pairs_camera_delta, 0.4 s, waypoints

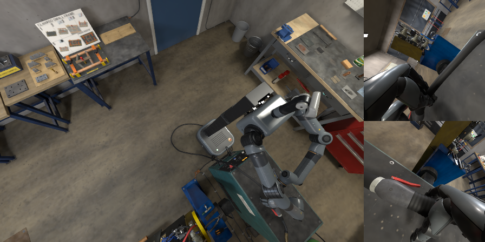R 714 647 1109, 12 12 98, -91 41 6, 86, tips 17 -5 123, 28 98 125, 6 98 125, -17 97 121. L 661 559 1062, -1 67 75, 79 -45 42, 13, tips 17 -24 125, 24 -53 126, 6 -55 127, -13 -48 119. Base. Camera 1227, 7 -28 -96

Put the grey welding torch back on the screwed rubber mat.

R: position x=-5 y=-6 z=-44 grip=+4 thumb thumb_x=+0 thumb_y=-2 thumb_z=+0 index index_x=+0 index_y=+2 index_z=+0 middle middle_x=+0 middle_y=+2 middle_z=+0 ring ring_x=+0 ring_y=+2 ring_z=+0 | L: position x=+0 y=+0 z=-1 rotation rx=-0.2 ry=+0.2 rz=+0.2 grip=-13 thumb thumb_x=+6 thumb_y=-49 thumb_z=-21 index index_x=-2 index_y=+26 index_z=-12 middle middle_x=+0 middle_y=+16 middle_z=-9 ring ring_x=+0 ring_y=+0 ring_z=+0
